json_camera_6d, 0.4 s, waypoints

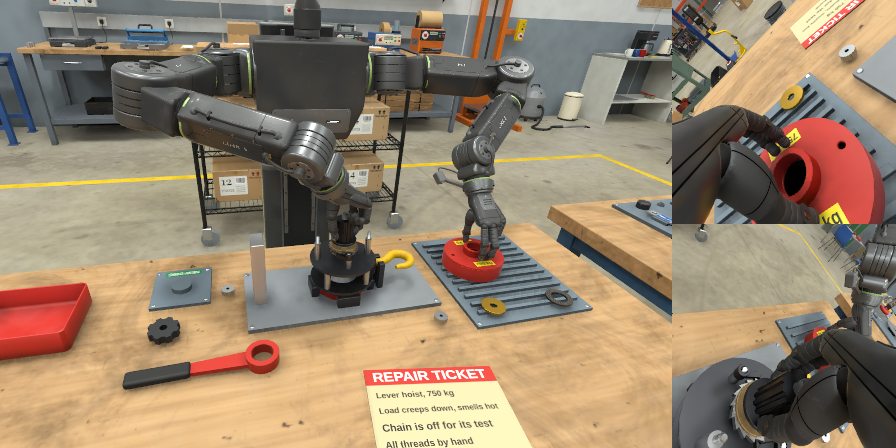R 16 13 732, -4 87 49, 75 -29 59, 29, tips 12 17 105, 21 58 106, 6 59 106, -8 34 55, -18 33 50. L 304 49 852, -4 87 48, -25 -48 84, 59, tips 13 -4 105, 20 -75 106, 5 -75 105, -8 -34 56, -18 -33 50. Base. Camera 508, 4 -87 -49
{"right": {"position": [0.016, 0.013, 0.732], "rotation": [-0.661, -0.392, 0.640, 0.749, -0.294, 0.593], "gripper": 0.029, "thumb": [0.012, 0.017, 0.105], "index": [0.021, 0.058, 0.106], "middle": [0.006, 0.059, 0.106], "ring": [-0.008, 0.034, 0.055], "little": [-0.018, 0.033, 0.050]}, "left": {"position": [0.304, 0.049, 0.852], "rotation": [-0.967, 0.083, -0.240, -0.250, -0.477, 0.842], "gripper": 0.059, "thumb": [0.013, -0.004, 0.105], "index": [0.020, -0.075, 0.106], "middle": [0.005, -0.075, 0.105], "ring": [-0.008, -0.034, 0.056], "little": [-0.018, -0.033, 0.050]}, "base": [0.000, 0.000, 0.000]}

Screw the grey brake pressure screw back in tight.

{"right": {"position": [0.015, 0.014, 0.732], "rotation": [-0.110, -0.485, 0.868, 0.993, -0.014, 0.118], "gripper": 0.012, "thumb": [0.015, 0.040, 0.098], "index": [0.019, 0.046, 0.102], "middle": [0.005, 0.048, 0.102], "ring": [-0.008, 0.034, 0.053], "little": [-0.017, 0.033, 0.047]}, "left": {"position": [0.304, 0.049, 0.851], "rotation": [-0.967, 0.084, -0.240, -0.250, -0.477, 0.842], "gripper": 0.059, "thumb": [0.013, -0.003, 0.105], "index": [0.020, -0.075, 0.106], "middle": [0.005, -0.075, 0.106], "ring": [-0.008, -0.034, 0.055], "little": [-0.018, -0.033, 0.050]}, "base": [0.000, 0.000, 0.000]}
